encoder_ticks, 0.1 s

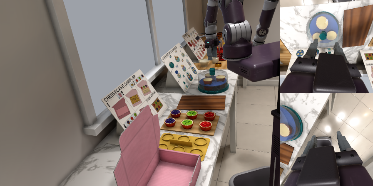R joints -8 2 75 84 -51 0 51, 424 -139 156, 33 5 -94, 13 -99 0, 69. L joints -10 26 29 89 1 36 -132, 461 120 231, 0 -1 -100, -63 77 0, 56. Torso joints 826. Base. Camera -912 774 686, 91 -9 -39, -17 -97 -17
1959,2069,2900,2999,1468,2048,2633,69,1939,2342,2381,3060,2055,2458,551,56,826,0,0,2048

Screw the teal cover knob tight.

1959,2070,2899,2998,1468,2048,2633,69,1939,2328,2376,3069,2056,2475,552,56,826,0,0,2048
